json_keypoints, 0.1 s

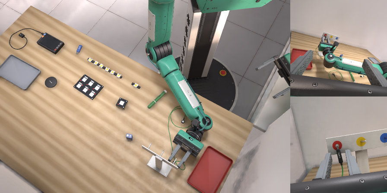R 605 -272 167, 72 -66 22, -68 -74 2, 30. L 378 100 301, 38 -92 -7, -88 -38 27, 110. Camera 794 -361 1220, -41 0 -91, 11 99 -4
{"right": {"points": [518.9, -193.2, 140.3, 622.3, -253.6, 166.7, 588.4, -290.5, 167.6]}, "left": {"points": [332.7, 211.2, 309.7, 321.0, 75.5, 319.0, 435.7, 125.5, 283.5]}}

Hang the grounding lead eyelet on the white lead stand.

{"right": {"points": [517.9, -192.3, 140.5, 621.3, -252.6, 167.0, 587.4, -289.6, 167.8]}, "left": {"points": [332.5, 211.2, 309.8, 320.9, 75.6, 319.0, 435.6, 125.6, 283.7]}}
